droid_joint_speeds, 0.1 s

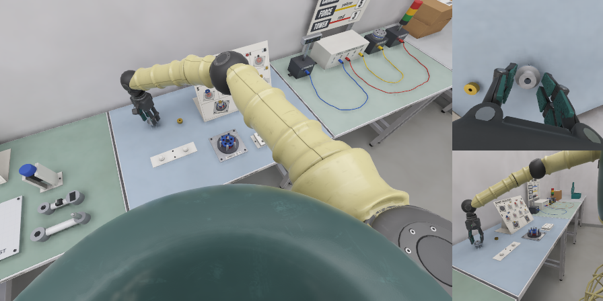R joints 81 -7 64 50 99 66 -85, 843 225 51, 0 -1 -100, 61 79 -1, 50. Torso joints 838. Base. Head -12 60. Camera 116 -14 850, 50 -10 -86, -21 -98 0

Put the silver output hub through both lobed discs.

[0.00, 0.00, 0.00, -0.01, 0.00, 0.00, -0.01, 0.82, 0.000, 0.000, 0.000, 0.00, 0.00, 0.00]
